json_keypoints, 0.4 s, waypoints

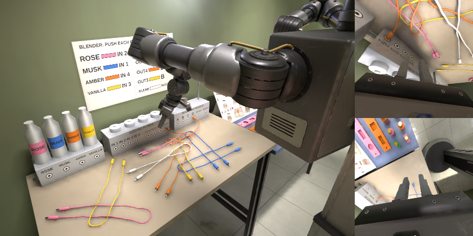R 374 -170 249, 0 0 -100, -100 -2 0, 26. L 581 295 117, 27 32 -91, -78 63 0, 26. Camera -246 603 590, 81 -38 -45, -44 -90 -2
{"right": {"points": [374.4, -169.8, 368.6, 397.3, -169.2, 248.5, 351.0, -170.3, 248.6]}, "left": {"points": [548.9, 256.0, 225.5, 563.0, 309.5, 116.6, 598.8, 280.5, 116.7]}}

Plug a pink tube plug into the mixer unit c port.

{"right": {"points": [374.3, -169.5, 368.4, 397.1, -169.0, 248.4, 350.9, -170.1, 248.5]}, "left": {"points": [538.3, 325.4, 199.7, 524.5, 374.8, 88.9, 569.7, 366.1, 88.9]}}
